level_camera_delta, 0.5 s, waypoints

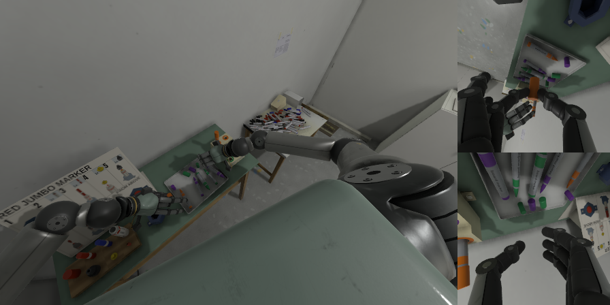R -116 641 422, -71 66 23, -53 -30 -79, 28, tips 0 -24 145, 23 22 146, 0 22 147, -23 23 147. L -247 616 209, 37 81 46, -87 13 48, 10, tips 0 14 144, 23 -78 145, 0 -13 146, -23 -79 145. Base. Camera 807, 0 82 57, 100 0 0

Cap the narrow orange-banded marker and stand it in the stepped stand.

R455514440568413452499t500500500i500499500m500500500r500500500 L477517442497513496490t500489495i500503501m500519491r500503501 B500500500
